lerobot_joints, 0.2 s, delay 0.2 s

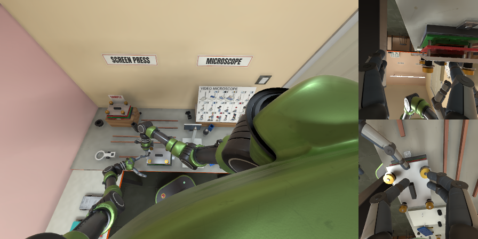R joints -26 14 72 36 -105 64, 445 23 131, 0 0 -100, 82 -58 0, 35, tips 0 -27 146, 12 26 146, -12 25 146. L joints 16 11 39 75 -82 123, 368 99 72, -46 -79 -40, 86 -51 2, 126, tips 0 75 146, 12 -74 147, -12 -74 147. Torso joints 830. Base. Camera 92 -33 1021, 46 -26 -85, -49 -87 0
{"right_j1.pos": -25.6, "right_j2.pos": 14.1, "right_j3.pos": 71.7, "right_j4.pos": 35.6, "right_j5.pos": -104.6, "right_j6.pos": 63.9, "right_grip.pos": 28, "right_thumb_x.pos": 0.0, "right_thumb_y.pos": -26.6, "right_thumb_z.pos": 145.7, "right_index_x.pos": 11.5, "right_index_y.pos": 25.7, "right_index_z.pos": 146.4, "right_middle_x.pos": -11.5, "right_middle_y.pos": 25.1, "right_middle_z.pos": 146.4, "left_j1.pos": 15.5, "left_j2.pos": 10.6, "left_j3.pos": 38.8, "left_j4.pos": 75.0, "left_j5.pos": -81.6, "left_j6.pos": 123.3, "left_grip.pos": 100, "left_thumb_x.pos": 0.0, "left_thumb_y.pos": 74.9, "left_thumb_z.pos": 145.5, "left_index_x.pos": 11.5, "left_index_y.pos": -74.1, "left_index_z.pos": 146.7, "left_middle_x.pos": -11.5, "left_middle_y.pos": -74.1, "left_middle_z.pos": 146.7, "t1.pos": 830.3, "forward.pos": 0.0, "left.pos": 0.0, "turn_left.pos": 0.0}

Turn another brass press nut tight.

{"right_j1.pos": -25.2, "right_j2.pos": 19.1, "right_j3.pos": 62.2, "right_j4.pos": 29.1, "right_j5.pos": -109.5, "right_j6.pos": 47.6, "right_grip.pos": 28, "right_thumb_x.pos": 0.0, "right_thumb_y.pos": -26.5, "right_thumb_z.pos": 145.8, "right_index_x.pos": 11.5, "right_index_y.pos": 25.8, "right_index_z.pos": 146.3, "right_middle_x.pos": -11.5, "right_middle_y.pos": 25.9, "right_middle_z.pos": 146.3, "left_j1.pos": 15.4, "left_j2.pos": 10.5, "left_j3.pos": 38.9, "left_j4.pos": 74.3, "left_j5.pos": -81.1, "left_j6.pos": 124.1, "left_grip.pos": 100, "left_thumb_x.pos": 0.0, "left_thumb_y.pos": 73.5, "left_thumb_z.pos": 146.1, "left_index_x.pos": 11.5, "left_index_y.pos": -74.0, "left_index_z.pos": 146.2, "left_middle_x.pos": -11.5, "left_middle_y.pos": -74.2, "left_middle_z.pos": 146.2, "t1.pos": 830.1, "forward.pos": 0.1, "left.pos": 0.1, "turn_left.pos": 0.0}
